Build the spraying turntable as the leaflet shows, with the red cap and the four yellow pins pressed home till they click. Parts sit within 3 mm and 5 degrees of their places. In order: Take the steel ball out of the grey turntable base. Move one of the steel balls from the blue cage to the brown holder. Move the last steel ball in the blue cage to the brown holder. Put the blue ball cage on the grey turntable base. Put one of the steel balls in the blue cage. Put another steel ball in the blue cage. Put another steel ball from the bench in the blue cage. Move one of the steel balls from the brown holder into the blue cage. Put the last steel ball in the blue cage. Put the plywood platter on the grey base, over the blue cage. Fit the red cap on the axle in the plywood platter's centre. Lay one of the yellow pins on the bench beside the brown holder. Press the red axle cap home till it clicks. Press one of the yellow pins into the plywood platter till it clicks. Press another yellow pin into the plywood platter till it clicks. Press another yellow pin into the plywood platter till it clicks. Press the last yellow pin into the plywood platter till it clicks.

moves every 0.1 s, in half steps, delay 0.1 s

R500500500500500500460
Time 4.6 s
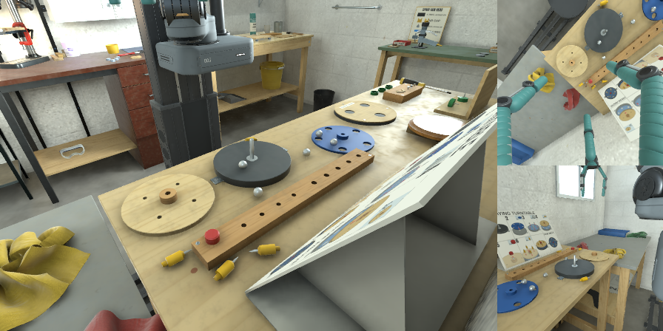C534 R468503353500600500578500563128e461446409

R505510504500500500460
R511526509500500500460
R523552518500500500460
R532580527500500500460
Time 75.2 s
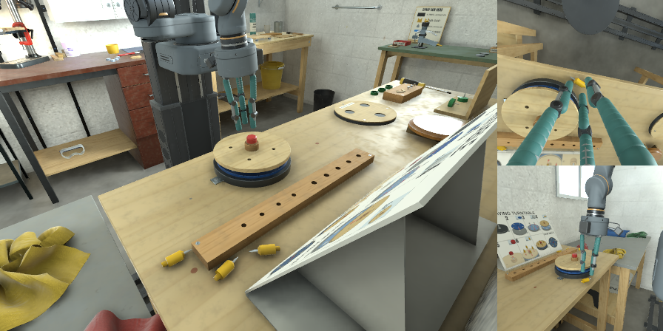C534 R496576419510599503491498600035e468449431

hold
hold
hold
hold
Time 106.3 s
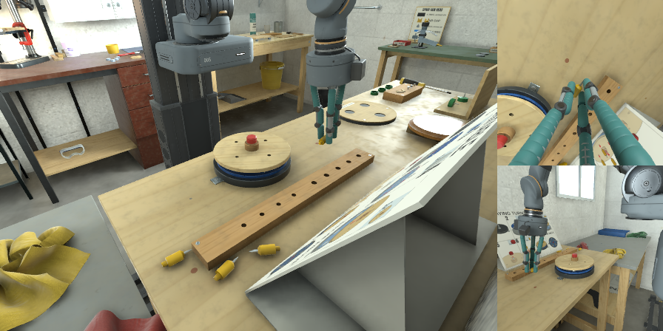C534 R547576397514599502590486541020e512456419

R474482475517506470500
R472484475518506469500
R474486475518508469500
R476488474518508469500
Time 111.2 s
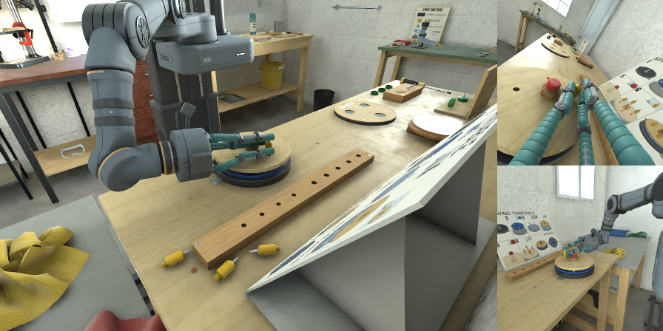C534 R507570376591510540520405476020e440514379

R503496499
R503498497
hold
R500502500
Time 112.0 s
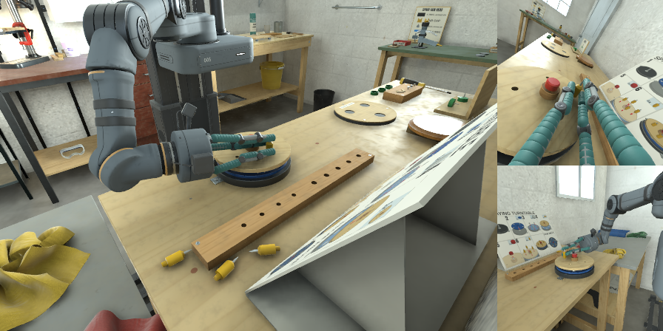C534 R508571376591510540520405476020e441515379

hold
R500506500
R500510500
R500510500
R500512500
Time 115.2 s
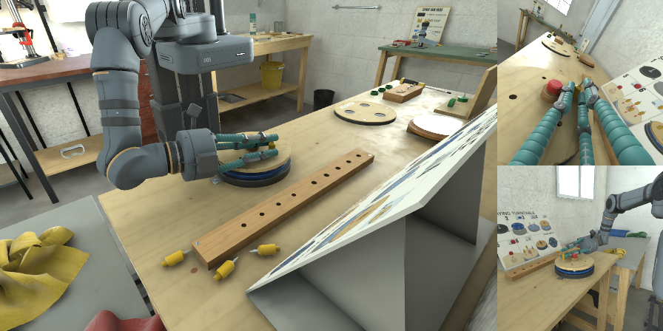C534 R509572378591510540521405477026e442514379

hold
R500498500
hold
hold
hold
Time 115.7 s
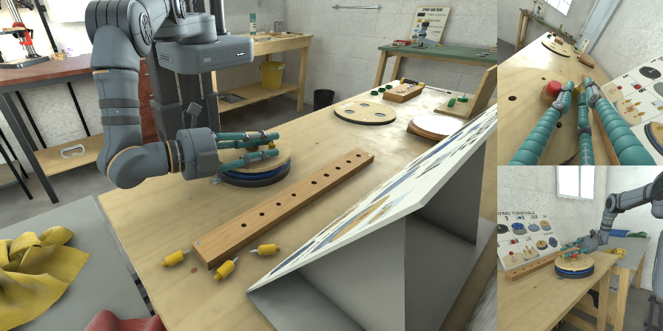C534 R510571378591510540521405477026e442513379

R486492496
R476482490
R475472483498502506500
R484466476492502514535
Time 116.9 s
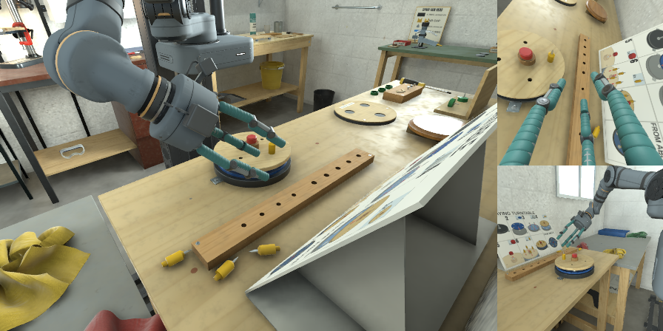C534 R505564351571565526567426500062e448485381

R503518434474504545500
R504520434475504543500
R503522432476504544500
R504524430476504544500
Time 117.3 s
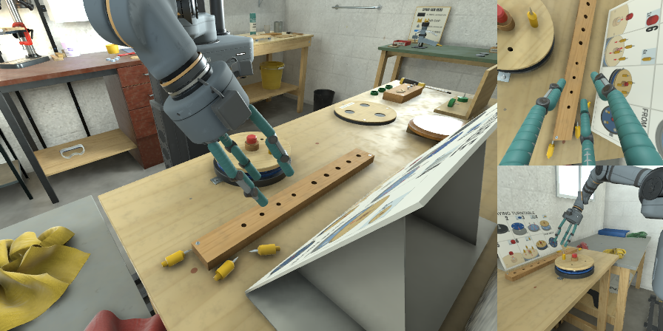C534 R505568337546588510588453509062e460479382

R506528431476502540500
R504530434478502536500
R502526451484502528500
R502522470490502518500
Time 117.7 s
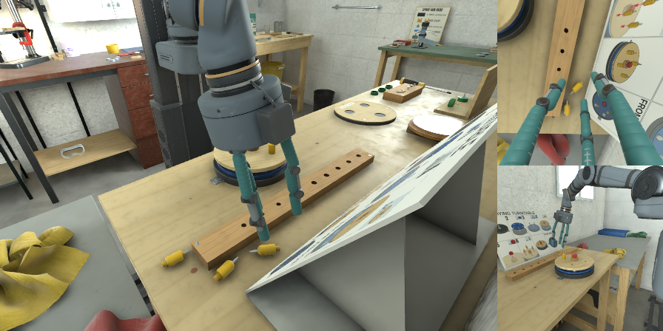C534 R506573322520598494597481512062e475485382

R499514487
hold
hold
hold
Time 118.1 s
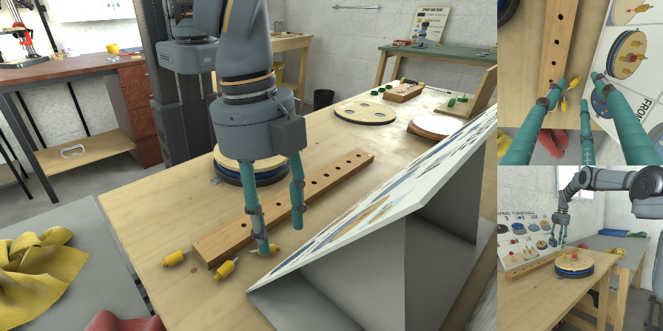C534 R506575319515598491598486512062e479489381

hold
hold
R500502500
R503502499
hold
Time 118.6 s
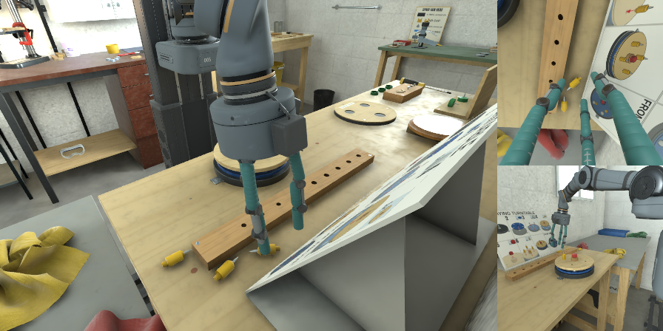C534 R506575320515598491598486512062e479489381

hold
hold
R498500499500500500469
R500502500
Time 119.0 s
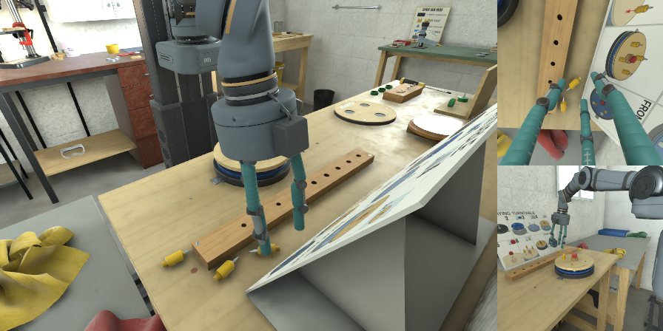C534 R507575319515598491598486512061e480490381

R500504500
R500506500
R502514501500498500500
R501526503500496500500
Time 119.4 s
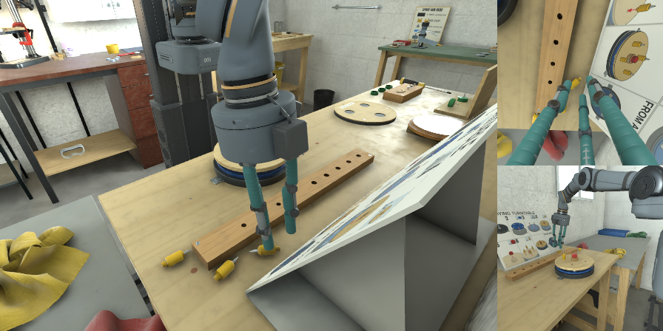C534 R507576319515598491598486512032e480490381

R501536503
R500540500
R501532498
R500522500
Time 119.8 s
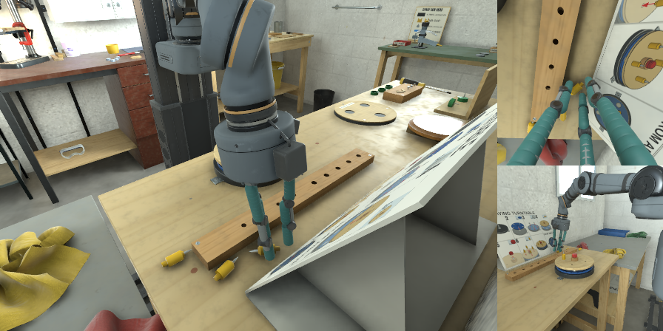C534 R507584320515599492598486514031e480494380

hold
R500506500500502500482
hold
R500506500500498500500
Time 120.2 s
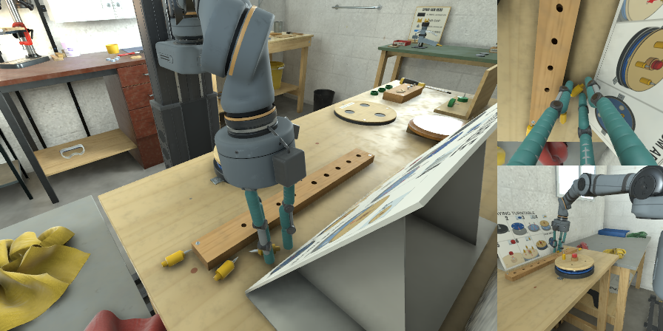C534 R507585320515599492598486513029e480496380

R501506498498498499500
R501504498
hold
hold
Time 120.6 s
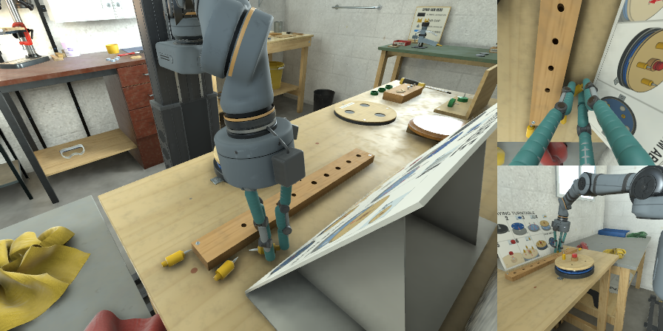C534 R507586320515598491598486514019e480495380

R501504498500500500490
hold
hold
R501486498500502500500
R498468504500506500500
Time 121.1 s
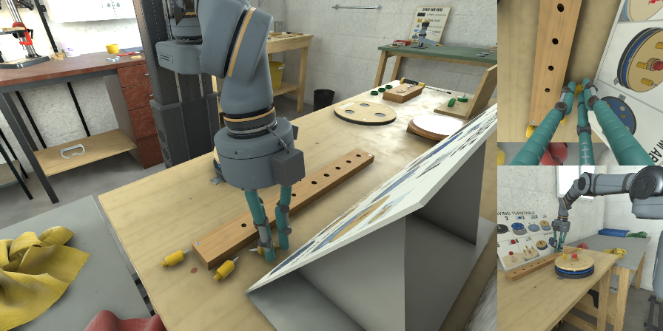C534 R507586320515598491598486514019e480495380

R488450523501520503500e488432519
R476444546501536503500
R463456565502550501500
R458480578502556501500
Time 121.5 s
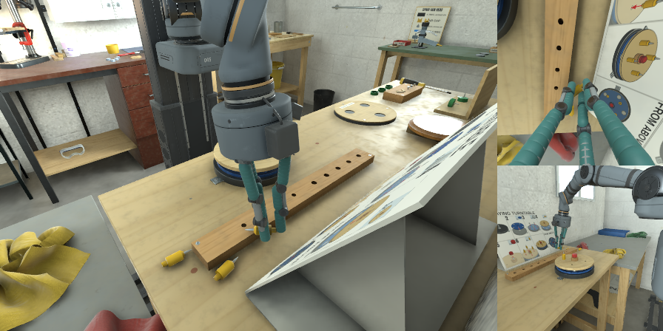C534 R504577324513599489599487499019e477481384

R454502585504558502500
R454516585502558501500
R460532572502552501500
R471544557503540499500
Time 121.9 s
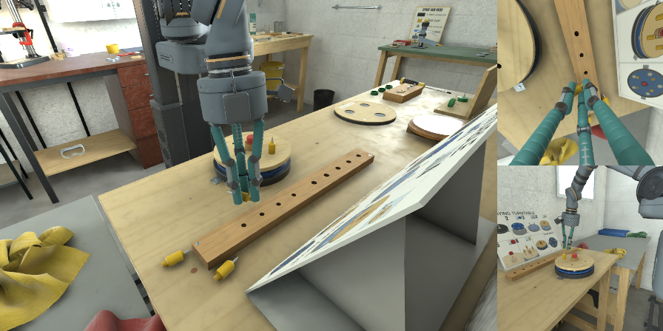C534 R495575341508598484589486457019e474463394

R483544534503524499500
R493534512
R499522502500502500500
R500514500500502500514
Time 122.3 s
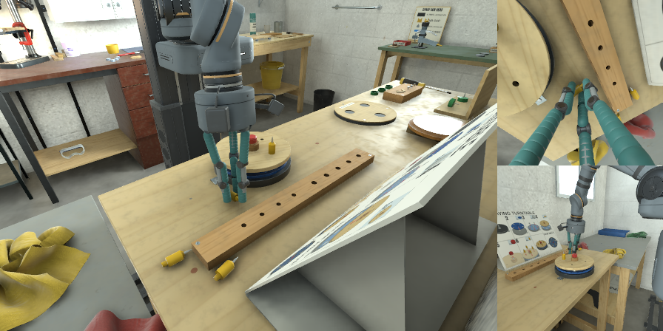C534 R490584349505599484579486440019e474463394

hold
R500502500499498502500
hold
hold
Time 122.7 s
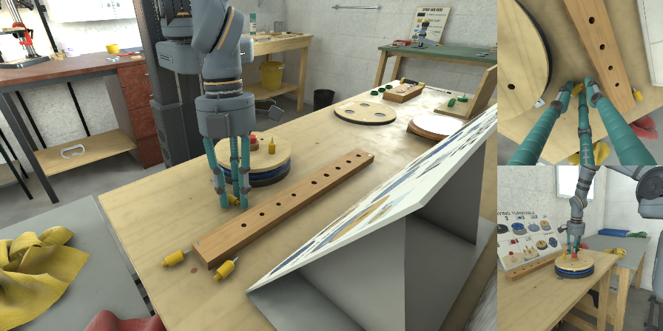C534 R490585349505598483579486440033e475465393

hold
hold
hold
hold
R499488502
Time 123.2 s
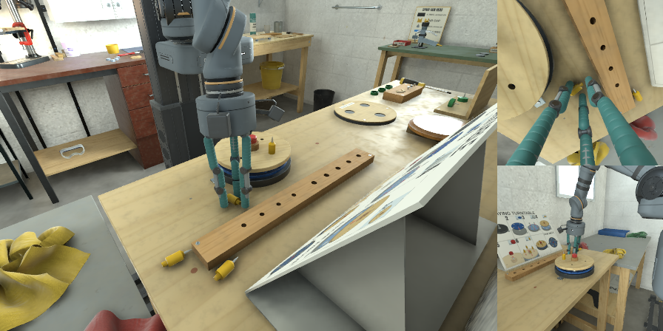C534 R490585349504598483579486440033e475465393

R498474504500498500500
R498472504500490500500
R498478504501476503529
R497484503501454507500
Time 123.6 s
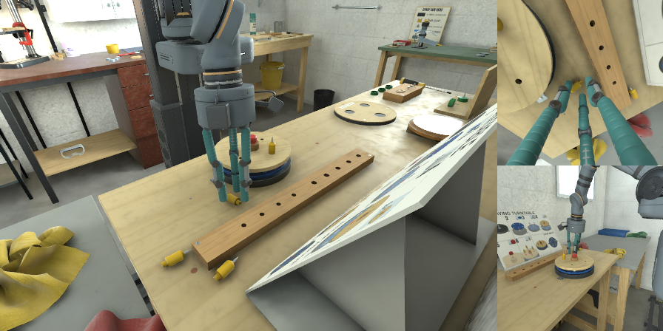C534 R490581350505598483581486443033e474462395

R496488500500434509500
R493490501503422508500
R490490502503420508500
R490492502501418507500
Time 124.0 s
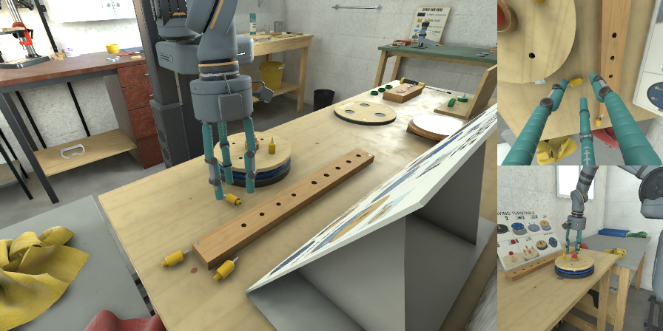C534 R489578350506599487598492484057e471461396

R490492502499418506500
R490492502500422504500
R490494502500428504500
R491496500501446503500
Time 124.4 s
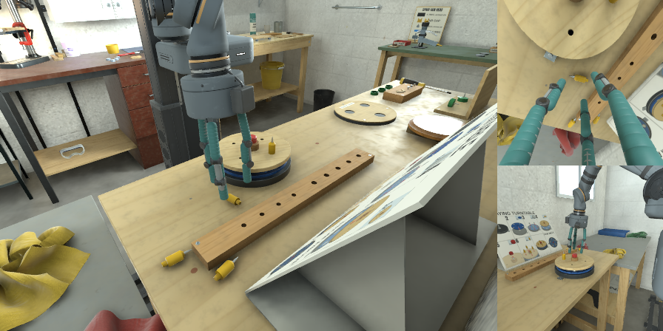C534 R487576351508599491590497543062e467461396

R493498501501466503500
R498500499500484500500
hold
R500500500
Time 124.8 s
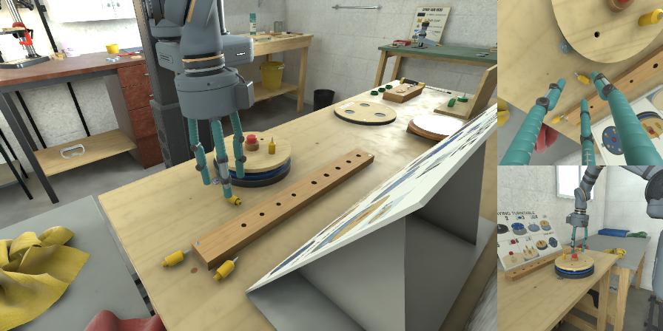C534 R486576351508599493574498567062e465462396

hold
R500502500500502500472
R503512503500504500500
R505526504500506500500
R505538504
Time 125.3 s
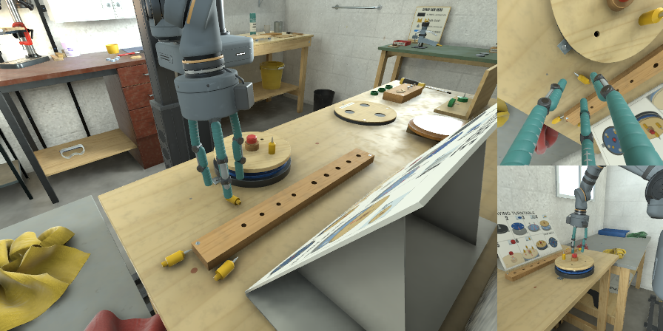C534 R486577351509599493575498566055e465462396

R502544501
R500536500
R500522500
R500510500500502500500
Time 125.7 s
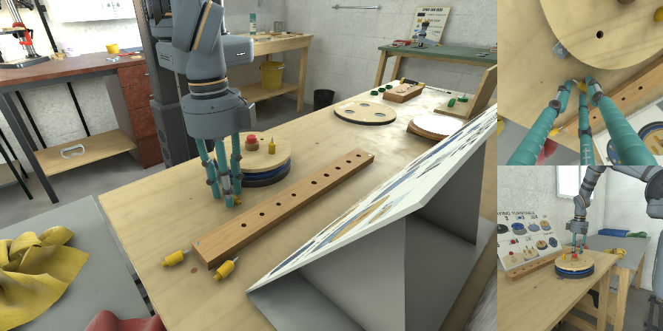C534 R486585352508599494576498565034e467467392

R500506500500502500477
R500506500500500500500
R500506500500498500500
hold
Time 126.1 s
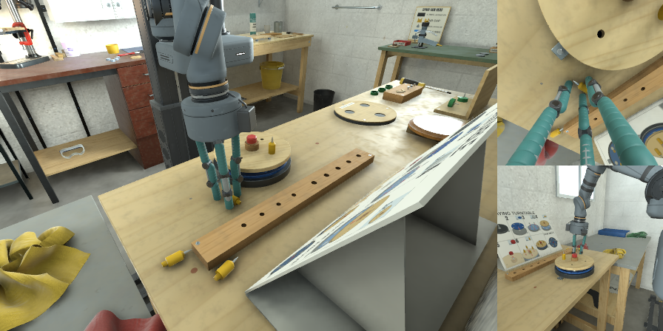C534 R486586352508599493577498564031e467468392

hold
hold
hold
hold
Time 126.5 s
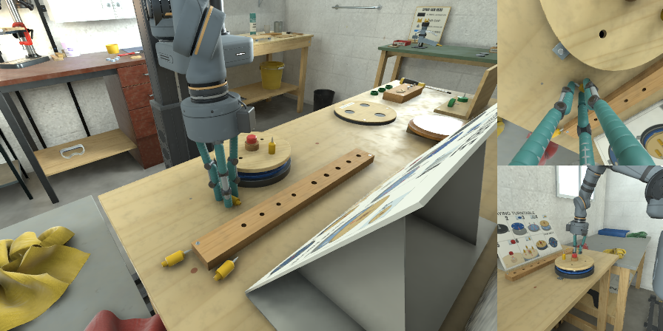C534 R486586352508599493576499565021e467468392

R503490499
R503476499501502498500
R501472503504514491500
R499474506509530480500
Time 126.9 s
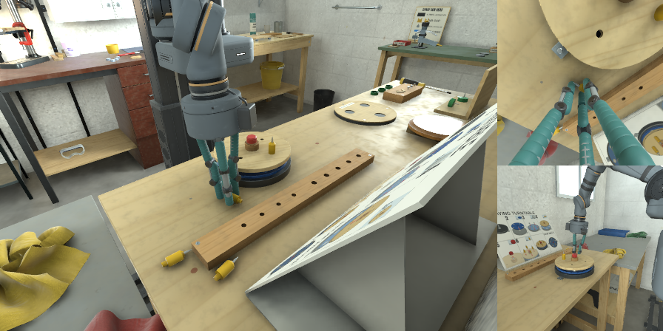C534 R487584352508599493577498564020e467466393

R500476511515546470500
R501474513520554463500
R503476514525558463500
R504478515529558463500
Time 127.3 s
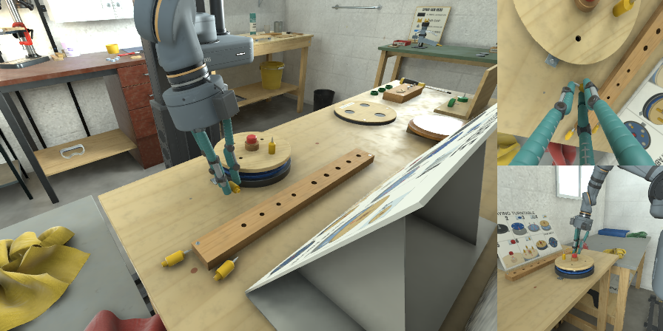C534 R487578354526596498590476537020e457464394

R504480515534556462500
R503482514536554461500
R503482514540552463500
R504482515546550465500
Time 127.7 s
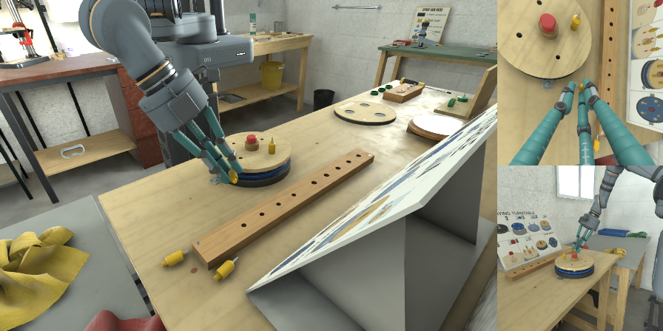C534 R488574357552585503585449489020e445466392

R504484515549548467500
R506486516552544466500
R505486518556540467500
R504486517557536468500
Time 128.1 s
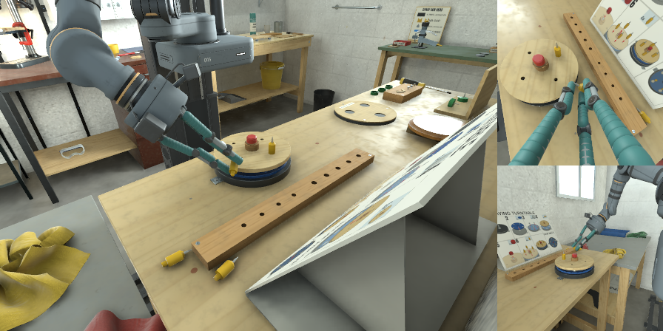C534 R489570360574567508558443442020e435473388

R505486518558532471500
R506486520560528472500
R508488523563524471500
R508490521565522471500
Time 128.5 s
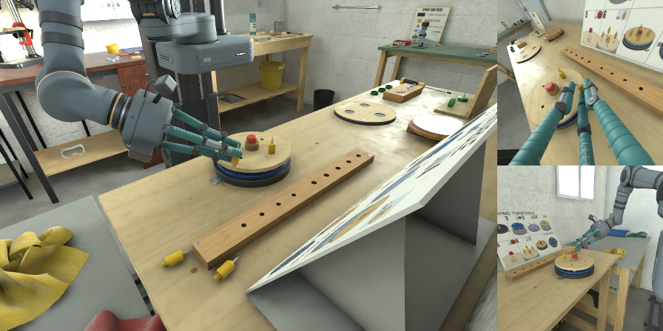C534 R490567364589543513529468410020e428485385

R509494524564516473500
R509498524556512476500
R508506517542506483500
R503510508526502490500
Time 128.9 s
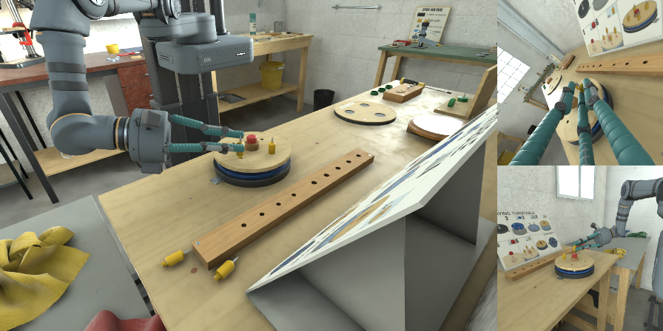C534 R491566369597517515513509401020e424499382

R501508503513502495500
R500502500
hold
hold
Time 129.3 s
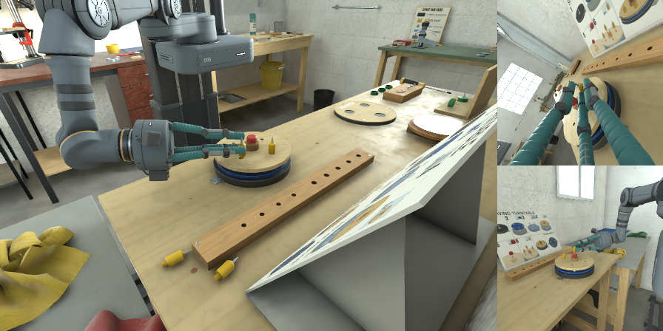C534 R492567370598510515512521403020e424505382

hold
hold
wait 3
R497498512
R493500525
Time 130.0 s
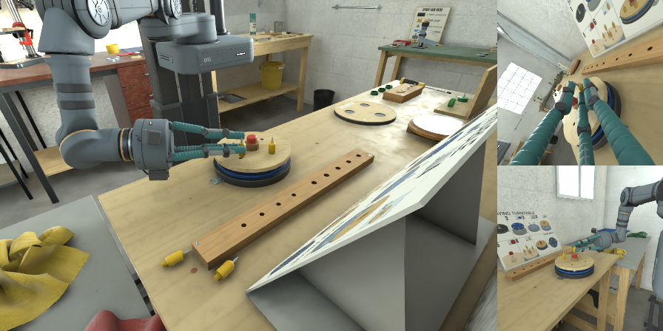C534 R492567370598511515512521403020e424505382

R493508525
R496516520
R498518510501498498500
R498514504
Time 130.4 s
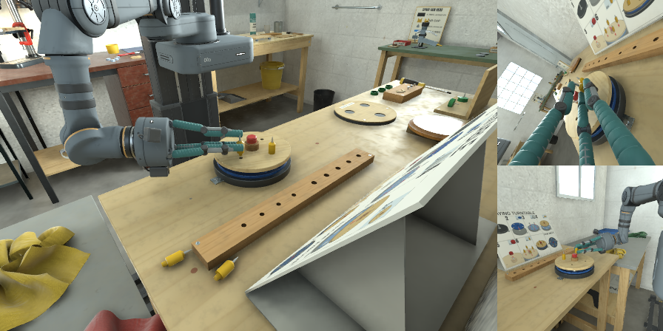C534 R491568375598511515512521403020e422505382

R500510500
R500510500
R500508500
hold
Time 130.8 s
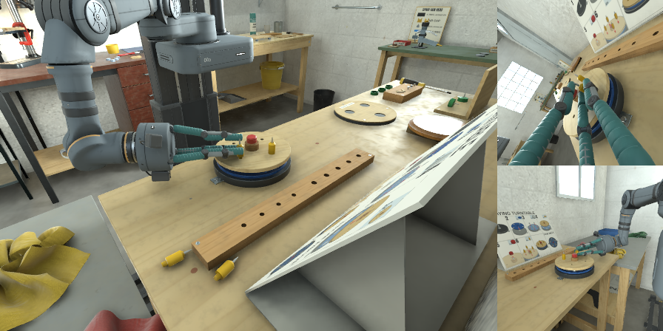C534 R491571375598509515513521403020e422508382

hold
R502508501
hold
R500510500
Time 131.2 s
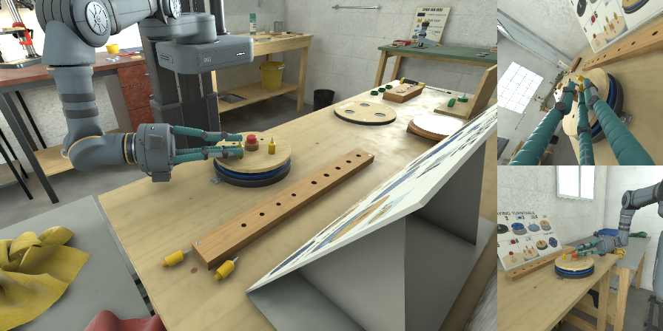C534 R491571375598509515513521403020e422509382

hold
R500510500
hold
hold
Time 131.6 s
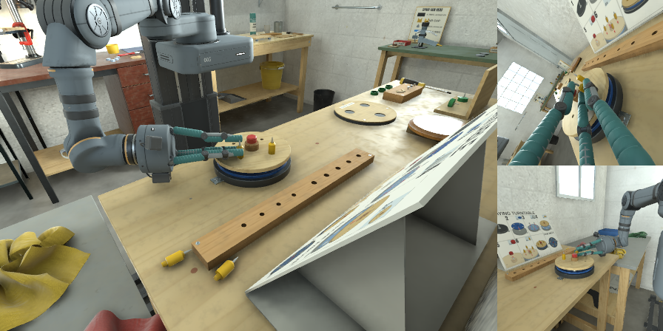C534 R491571375599508515513521403020e422510382

R501512503
R501516503
R500518500
R500514500
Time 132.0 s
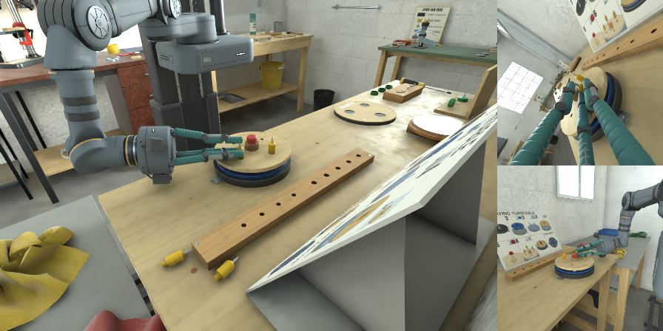C534 R491572375599508515513521403020e422510382

R500514500498500504500
hold
hold
hold
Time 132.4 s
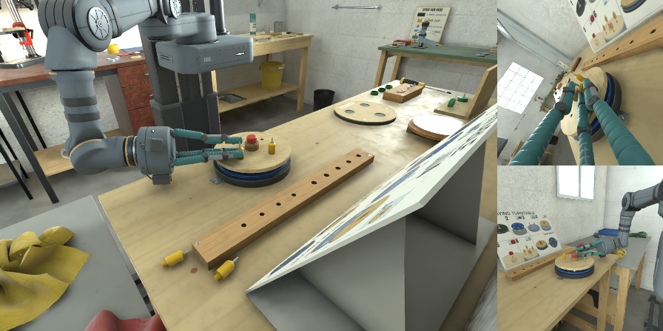C534 R491572375599508515513521403020e422511382

R502510501
R502504501
R500498500
R500494500
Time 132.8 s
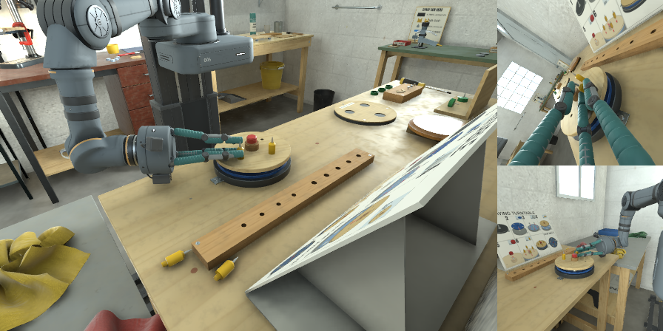C534 R491572375598509515513520403020e422510382

hold
hold
hold
R500500500
R500502500
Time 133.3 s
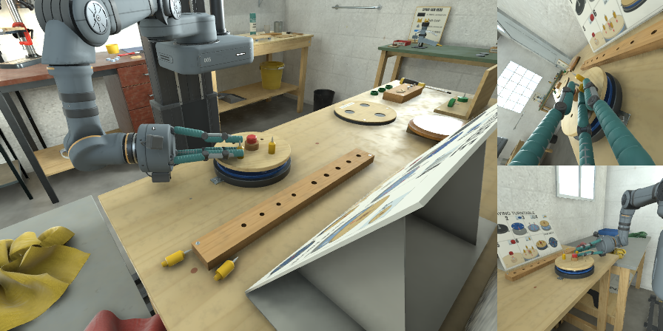C534 R491572375598510515513520403020e422508382

R503502499
R508502497
R511502496
R511500496
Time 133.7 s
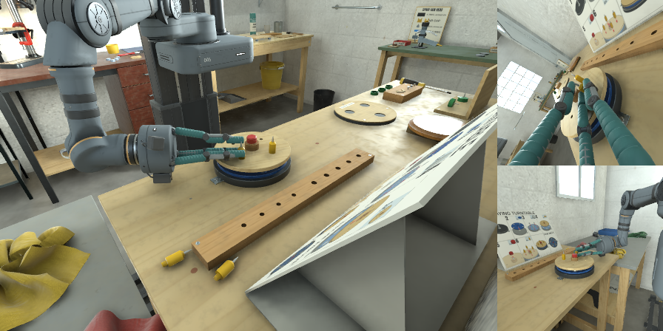C534 R492572375598510515513520403020e422509382

R508500497
R508500497500500500510
R505500498500500500506
R503498499
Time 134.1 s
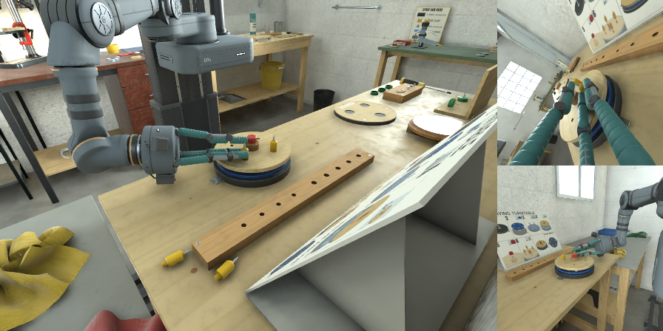C534 R493572374598510515513520403025e424509382

hold
R500498500
hold
hold
hold
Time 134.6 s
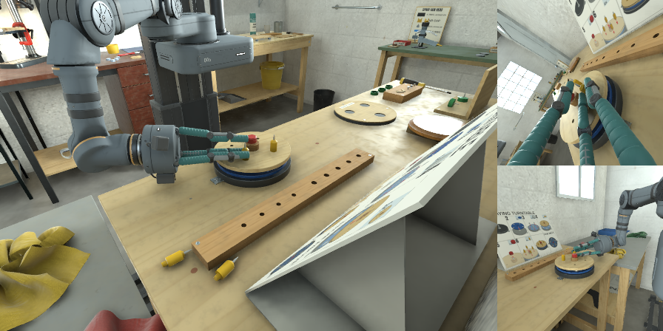C534 R494572374598510515513520403027e424509381

R487492499
R476482496
R473474493498502506500
R478468486493500512535e485444515
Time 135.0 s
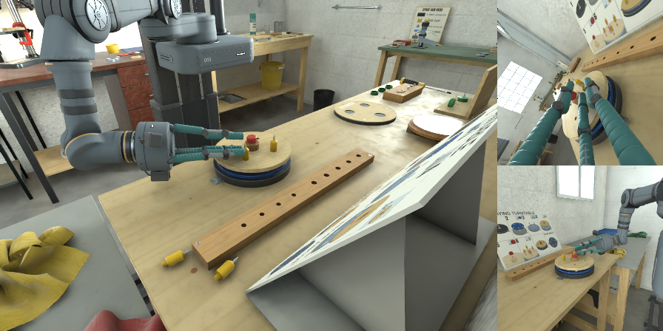C534 R490569373598511515512520403027e422507382

R478468466488498523500e494428515
R471472451482498531500
R472482438480498537500
R475492437478496541500
